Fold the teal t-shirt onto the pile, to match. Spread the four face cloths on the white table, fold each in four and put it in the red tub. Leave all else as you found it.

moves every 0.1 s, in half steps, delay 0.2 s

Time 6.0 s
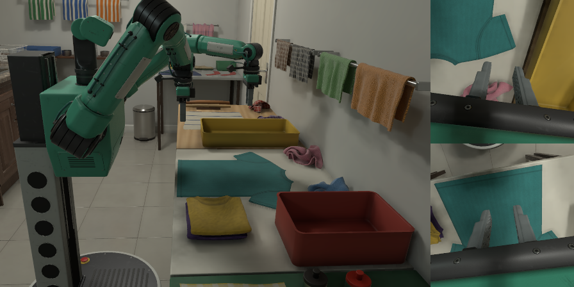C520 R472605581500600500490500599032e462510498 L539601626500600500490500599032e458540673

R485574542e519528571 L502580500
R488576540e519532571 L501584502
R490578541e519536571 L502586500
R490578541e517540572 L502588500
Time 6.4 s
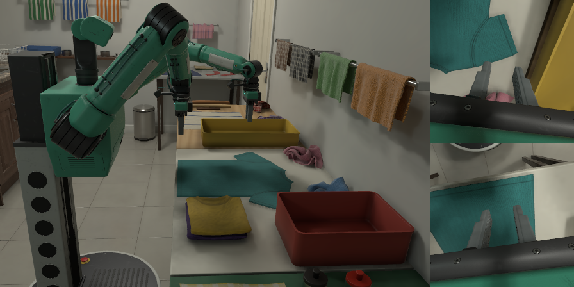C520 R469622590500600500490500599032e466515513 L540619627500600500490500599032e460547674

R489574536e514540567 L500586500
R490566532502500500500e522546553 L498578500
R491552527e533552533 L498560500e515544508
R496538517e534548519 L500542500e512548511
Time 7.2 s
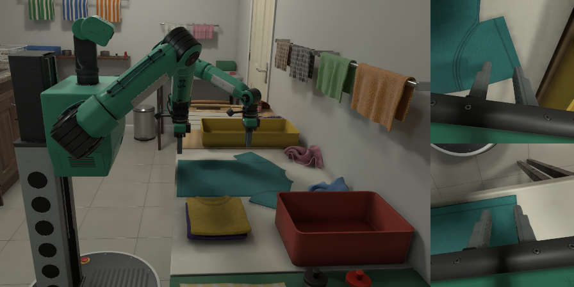C520 R467644601500600500490500599032e473530530 L540644628500600500490500600032e465561677

hold
L500498500
hold
R497498497
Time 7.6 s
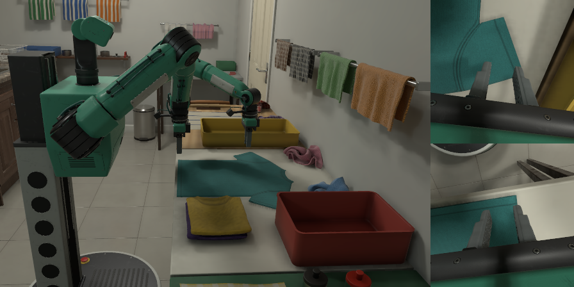C520 R467643601500600500490500599032e473530530 L540644628500600500490500599032e465561677

hold
hold
hold
R500502498e511512499 L498504500
R502508499e517520496 L498510500
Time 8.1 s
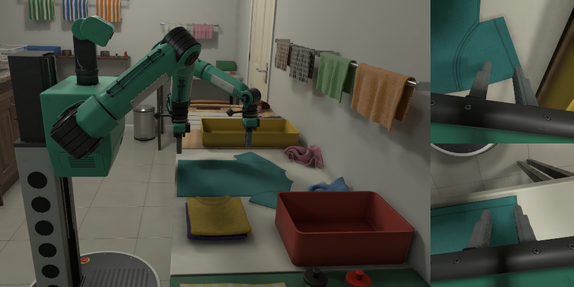C520 R467643601500600500490500599032e473530530 L540643628500600500490500600032e465561677

R504516501e523528500 L500516500
R504522501e522530502 L502518500500498498500
R506524501e522530502 L501520502
R506522501e522532502 L500522502
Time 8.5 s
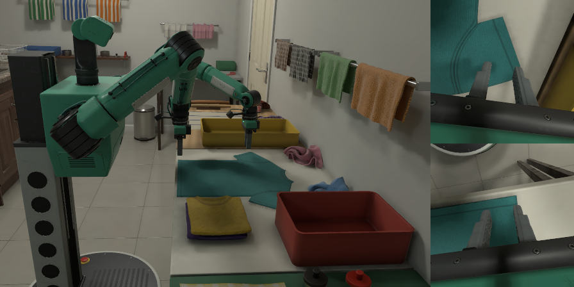C520 R468647601500600500490500599032e477534529 L540647628500600500490500599032e466562677

R504518501e521530499 L500518502
R502512500e517524496 L500512500
Re511516497
R498500500
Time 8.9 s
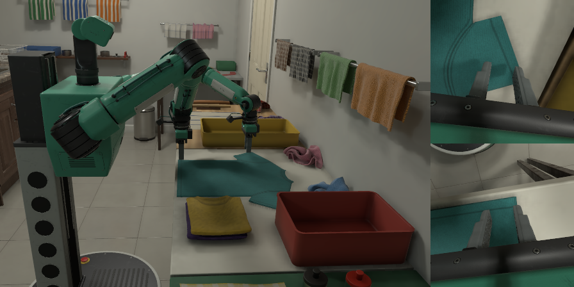C520 R469651602500600500490500599032e481539529 L541651629500600500489500599032e466564677

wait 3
R499498498
L497498497
L497496497
hold
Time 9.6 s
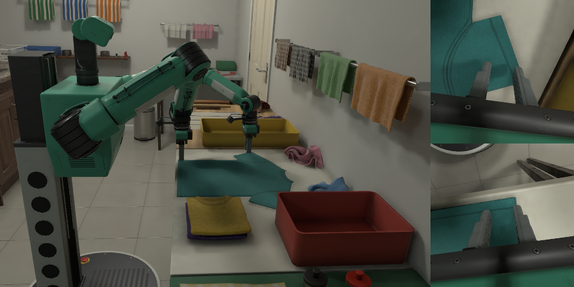C520 R469651602500600500490500599032e481540529 L541651629500600500489500599032e466564677

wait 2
R499500498 L499500498
R499502498 L497502497
L497502497
R498500500
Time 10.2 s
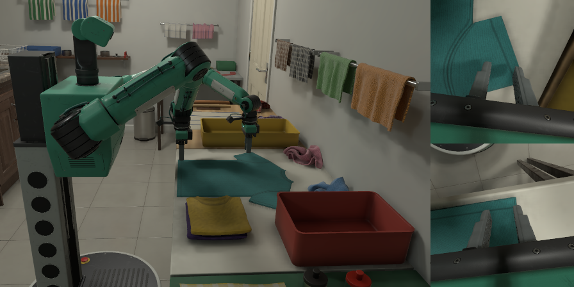C520 R469651602500600500490500599032e481540529 L540651629501600500489500599032e466564677

hold
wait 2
R499500498 L498500500
R499502498 L498502500
R499504498 L499504498
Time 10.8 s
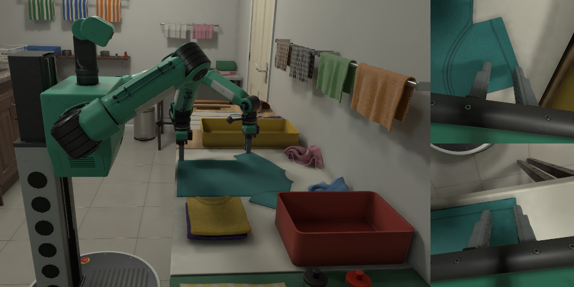C520 R469652602500600500490500599032e481540530 L540652629500600500489500599032e466565677

R499504498 L499504498
R499504498 L499504498
R499504498 L498504500
R499504498 L498504500
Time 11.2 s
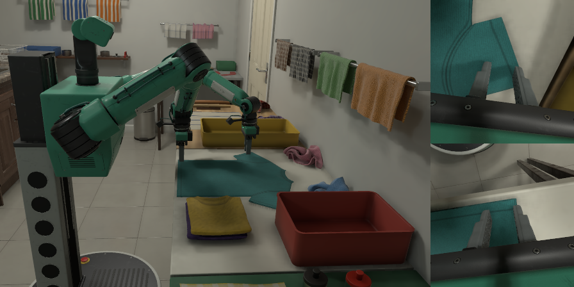C520 R469653602500600500490500599032e481541530 L540653629501600500489500599032e467565677

R499504498 L499504498
R499504498 L499506498
R499504498 L499506498
R498504500 L498504500
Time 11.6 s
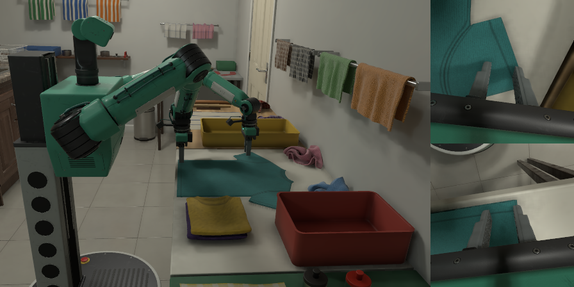C520 R469654602500600500490500599032e481542531 L540655629500600500489500599032e467566677

R498504500 L498502500
R499502498 L498504500
R499502498 L499504498
R499504498 L499504498
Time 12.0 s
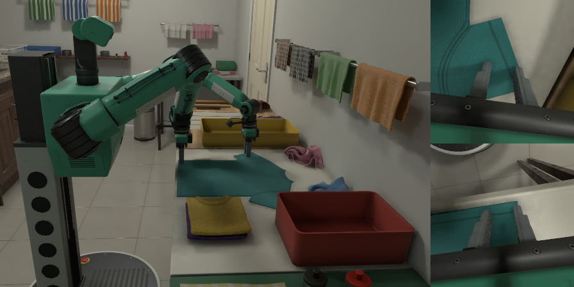C520 R469655602500600500490500599032e481542531 L540656629500600500489500599032e467567677

L499506498
hold
hold
hold
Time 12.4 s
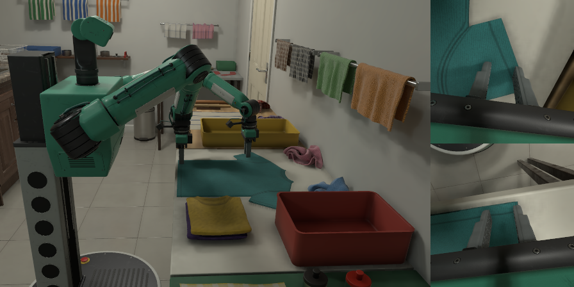C520 R469656602500600499490501599032e482542531 L540656629501600500489500599032e467567677

hold
R498504500502500500493 L499504498500500500493
hold
R499502498500500500493 L498504500500500500493
hold
R498504500502500500493 L498502500498500500493
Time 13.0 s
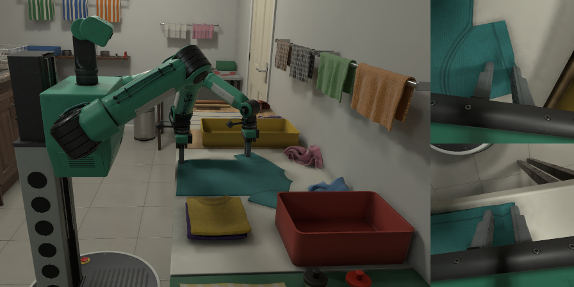C520 R469656602500600500490500599019e482542531 L540656629501600501489499599019e468567676

hold
R499504498500500500495 L499504498500500500495
hold
R498502500500500500497 L498504500500500500497
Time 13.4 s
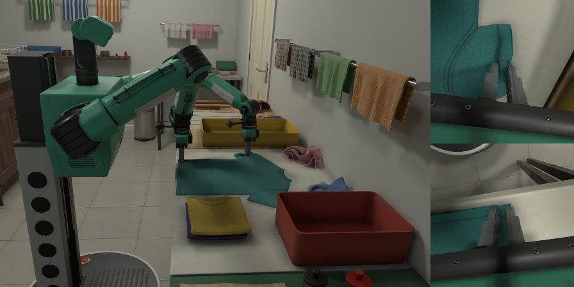C520 R469656602500600500490500599006e482542531 L540656629501600500489500599005e467567677

hold
R499504498
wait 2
R499504498500500500504 L499504498500500500504
hold
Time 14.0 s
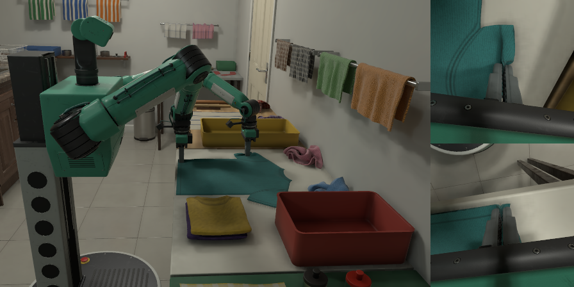C520 R469656602500600500490500599004e482543531 L540656629501600500489500599003e467567677

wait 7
R499500498504500499500e508506492 L499494496502500500500
R499494496506500500500e516508479 L499484489506500501500
R498488491510500501500e521510468 L501468482510500502500
R499484489512500501500e520508462 L500456475512500501500
R499482487512500501500 L500452469512502501500
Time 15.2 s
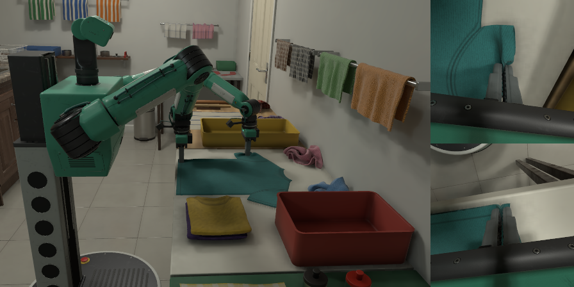C520 R469655602500600502490498599004e484543527 L541655628500600502489498599003e469565674

R499482487512500501500 L500454469512502501500
R499482487514500502500 L503458466514500503500
R502484486514500502500 L504462462514500502500
R501486482514500502500 L503464455514500502500
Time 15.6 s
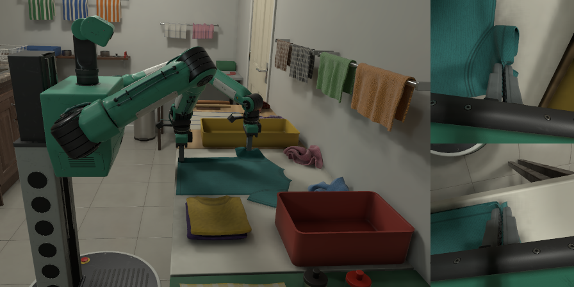C520 R469652599499599512490488599004e486542519 L541645622499599511490489599003e471559667

R499486481512500501500 L502464453512500501500
R501486480512502501500 L503466449512500501500
R501488480512500501500 L501470447512500501500
R499490479512500501500 L502476445512500501500e521486433
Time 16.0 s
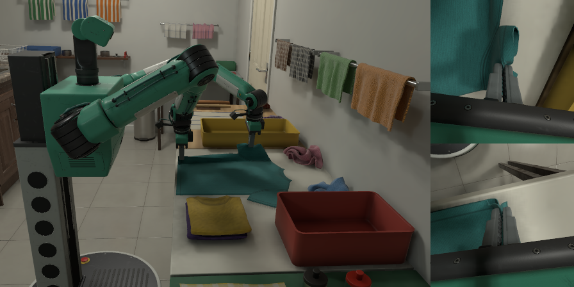C520 R470649596498598521490479597004e487539511 L542638612498598521490479597003e475554656

R501492480512500501500 L504482445512500501500
R501496480514500502500 L503492447514500502500
R499500479514500502500 L503500447514500502500
R501502480514500502500 L503510447515500500500
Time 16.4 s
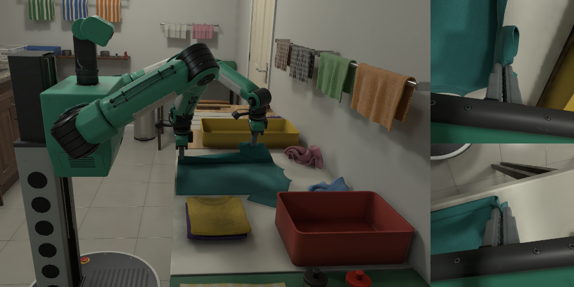C520 R470647592497595530490470595004e488539502 L543633601497596529491470595003e480552643

R501502480514500502500 L503516447515500500500
R499504481514500502500e502502469 L503520447514500502500
R501502482514500502500 L503524449514500502500
R500504484512500501500 L502526451512500501500
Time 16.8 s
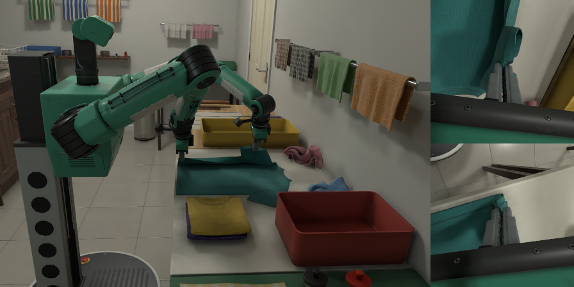C520 R471648588496592540491460591004e488539495 L545636590496592539491460591003e484555628

R500506484512500501500 L502526453513500499500
R498506483512500501500 L503530457513500499500
R498506485514500502500 L503532457512502501500
R497508487512500501500e513528464 L502534461512502501500
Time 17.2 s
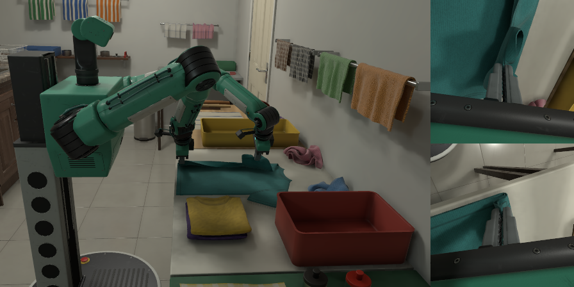C520 R471649584495588548491452587004e489540488 L546642579495588548491452587003e487562614

R499508487510500501500e513532466 L500534467512500501500e507556448
R498506491508500500500e512530470 L500528475508500500500e506552462
R497504495506500500500e510528478 L500520485506500500500
R498502500e505514489 L498510493
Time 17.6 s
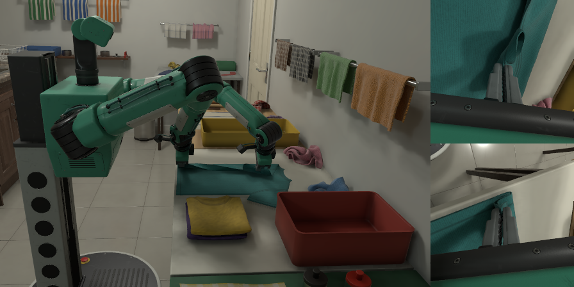C520 R471651581494583555492444583004e492547481 L546649571494583555492444583003e488572603

R498500501502500500500e500504498
Re500498502 L498498501
hold
hold
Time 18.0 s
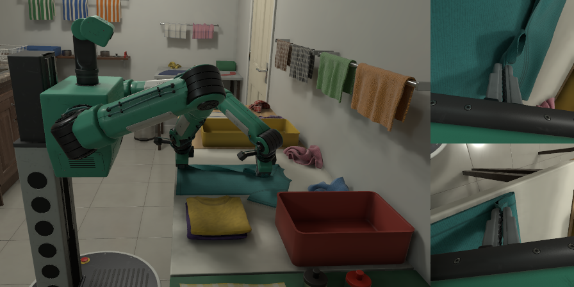C520 R471651581494582557492442581004e493549479 L546651570494582557492442581003e488573601

R498500500
hold
R498500501 L497500503
R497500503
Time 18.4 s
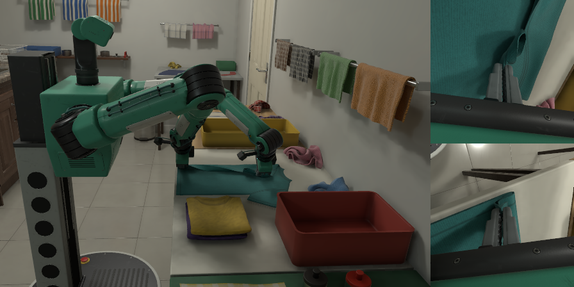C520 R471651580494582557492442581004e493549479 L547651570494582557492443581003e488573601

L499498504
hold
hold
hold
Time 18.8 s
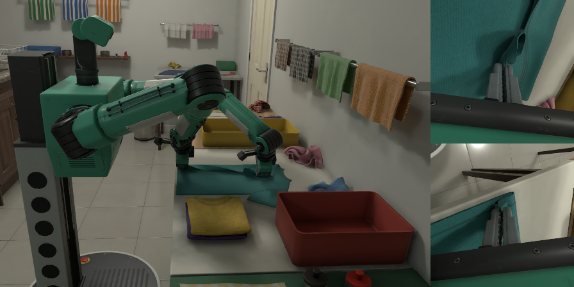C520 R471651581494582557492442581004e493549479 L547651570494582557492443581003e488573601

R496498501500500500528 L498498501500500500529
hold
hold
R498500500
hold
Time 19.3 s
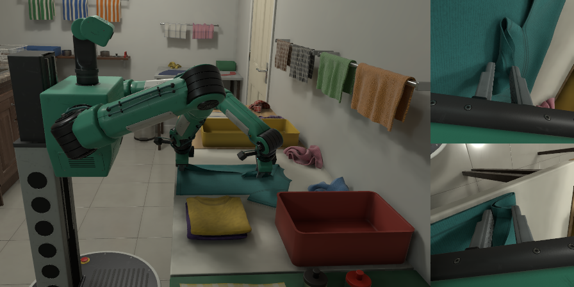C520 R471651581494582557492442581032e493549479 L547651570494582557492443581032e488573601

R498498500 L498498500
hold
hold
L498496501
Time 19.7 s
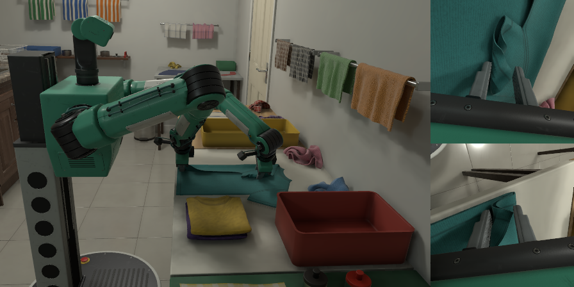C520 R471651580494582557492442581032e493549479 L547651570494582557492443581032e488574601

hold
hold
R499500487494500499500 L498498485494500499500
R501500471488500497500 L500498469490498499500
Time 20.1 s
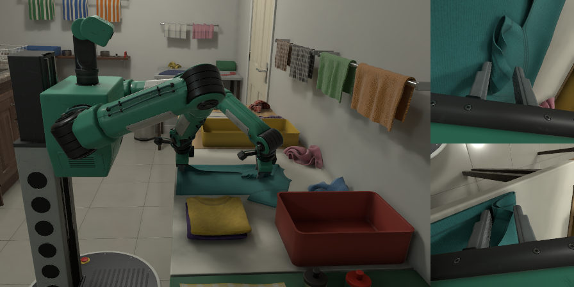C520 R471651580494582557492442581032e493549479 L547651570494582557492443581032e488573601

R500496459484500498500e473448508 L501492457484498498500
R503490449478500497500e473456493 L502486453478500498500
R504472445472500497500e477470467 L503468457474500497500
R502456443472500497500e477478453 L503454466472500497500
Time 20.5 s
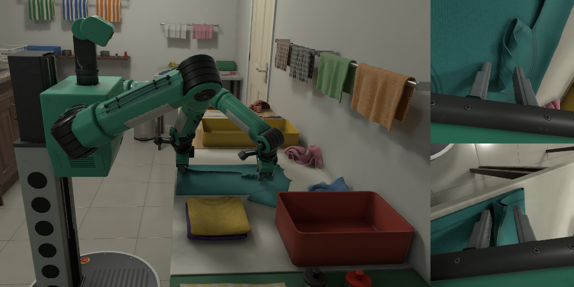C520 R472650574495586550491450586032e488539479 L547650563495587550491450586032e488574599

R503452441476500498500e473478446 L499452479474500496500
R505458439480500499500e473486444 L495458495480500497500
R507460440484500498500e472490439 L491462502484500498500
R511462441486500498500e470490439 L491464504486500498500
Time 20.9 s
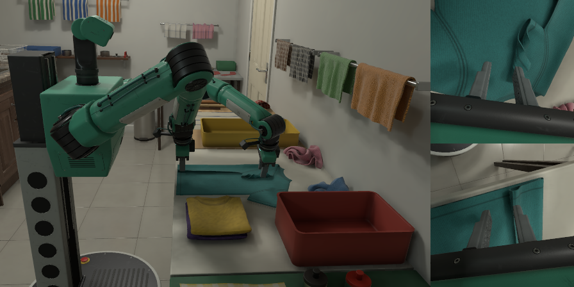C520 R473642561497594533490467594032e481534468 L548642556497594533490467594032e487567606

R515462440486500498500e470492441 L484466506488500499500
R518462438486500498500e469496443 L481466512488500499500
R520462439486500498500e468496446 L478468515485500500500
R522466439486500498500e469498451 L474470520485500500500
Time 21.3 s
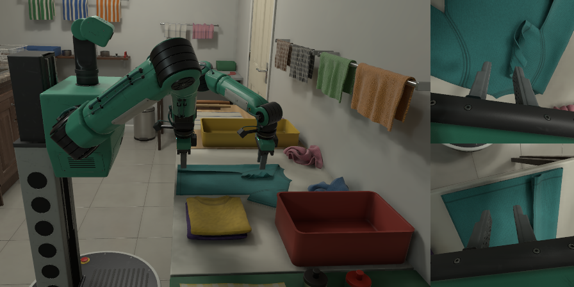C520 R476634548498597523490477597032e474531454 L546635557498597523490477597032e486562615

R525468440486500498500e470500455 L471470526486500498500
R528466439486500498500e470500457 L467472531488500499500
R528468437486500498500 L463474538488500499500
R530470438486500497500e478516457 L460478543486500498500
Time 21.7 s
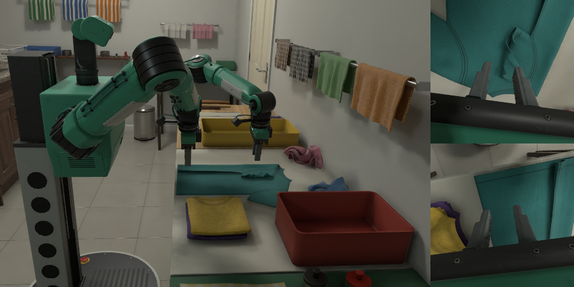C520 R482627534499599514490486598032e467531443 L540629561499599513490487599032e484556629

R531474442486500497500e488528458 L460480550488500499500
R530476448486500498500 L462484552489500501500
R523482456490500499500 L468490545492500500500
R518486470492500498500 L474492539494500500500
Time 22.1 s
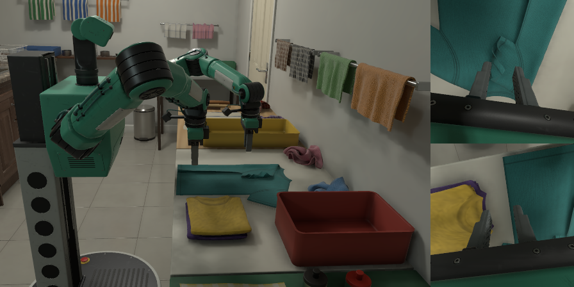C520 R488621521500600505489495599032e463535434 L532624571500600504490496599032e479553646

R508492484 L484494521496500501500
hold
hold
hold
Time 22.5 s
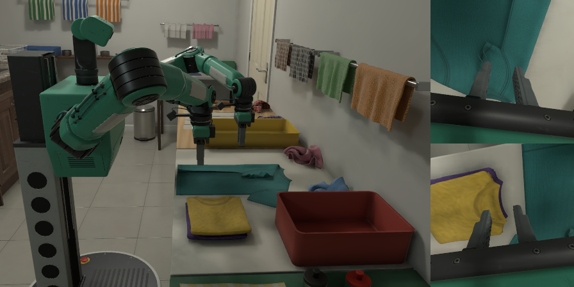C520 R492618515500600500489500599032e461536432 L528623577500600500490500599032e476553653

hold
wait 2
R497496503 L498498501
hold
hold
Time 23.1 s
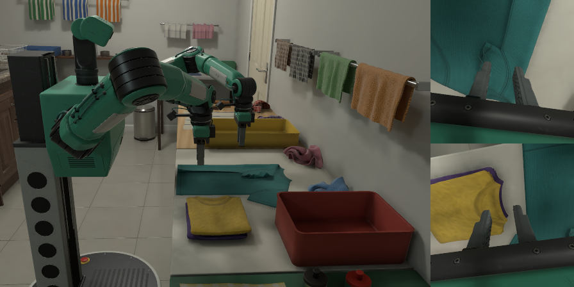C520 R492618515500600500489500599032e461535432 L528623577499600500490500599032e476553653

hold
L510508511
L524518520
R500500502 L536530530
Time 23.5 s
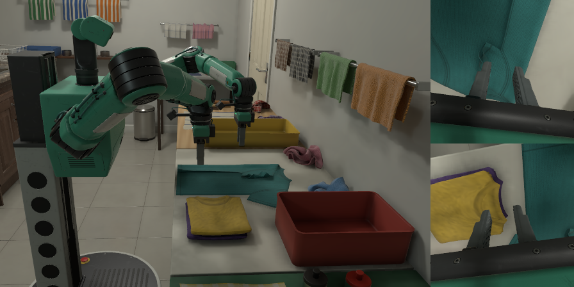C520 R492618515500600500489500599032e461535432 L529624577500600500490500599032e476554653

L543538534e508524500
L543548534500500498500
L542552529
L538558520
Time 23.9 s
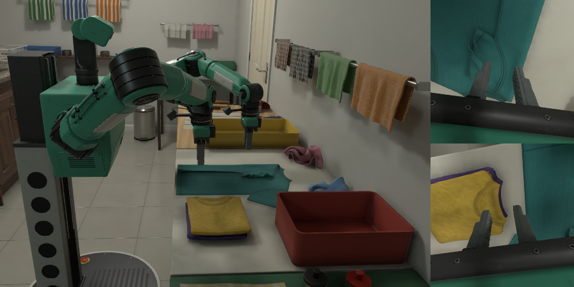C520 R492618516500600500489500599032e461535432 L538632584500600500490500599032e478559654

L531560514
L523562506
L516558500
L511548497
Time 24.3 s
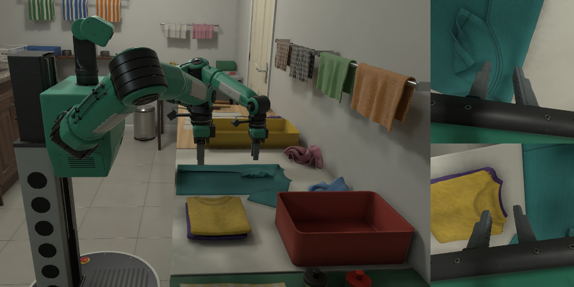C520 R492618516500600500489500599032e461535432 L545645587500600500490500599032e481567652

L507534496
L501518496
hold
hold
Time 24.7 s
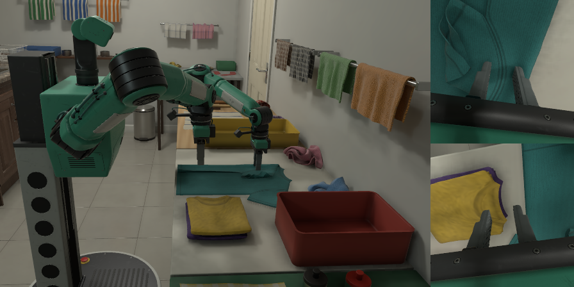C520 R492618516500600500489500599032e461535432 L547654586500600500490500599032e483572650

L498498501
hold
L499500496
L502504486
L503504472
L504502460498500500500
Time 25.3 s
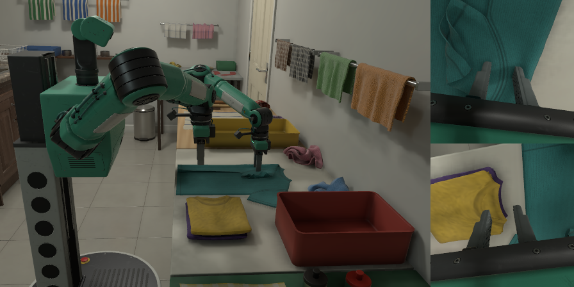C520 R492618516500600500489500599032e461535432 L547654585500600500490500599032e484573649

L505500450e514504454
L507498442
L506496437
L506498437
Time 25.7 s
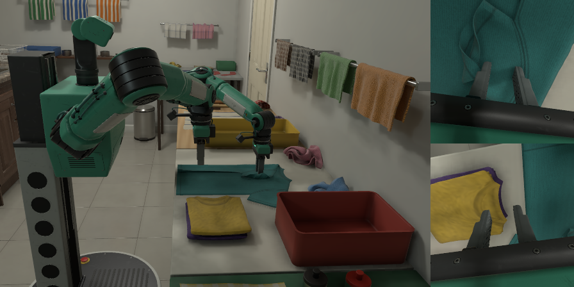C520 R492618516500600500489500599032e461535432 L549655574500600499490501599032e487574640

L507498442
L505498450
L500494461
L495484470
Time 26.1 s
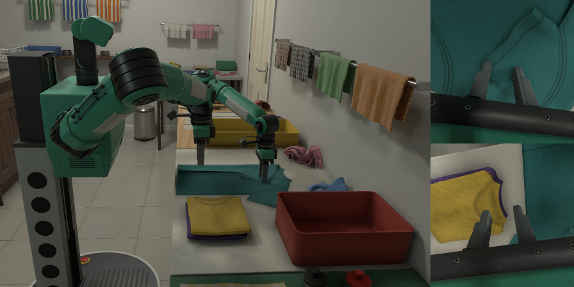C520 R492618515500600500489500599032e461535432 L551655562500600500490500599032e489576629

L487468476
L478452480
L470444486
L467446494
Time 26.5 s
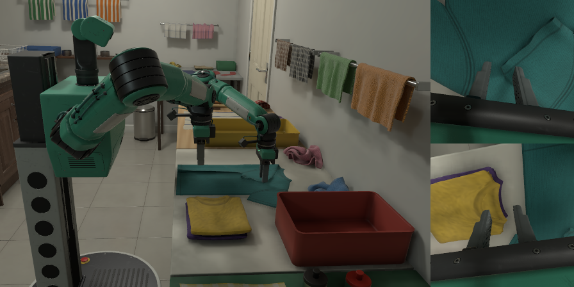C520 R492618515500600500489500599032e461535432 L549649556500600499490501599032e489573625

L465456499
L464462503e490466514
L461464509e491470518
L458464512e490472524
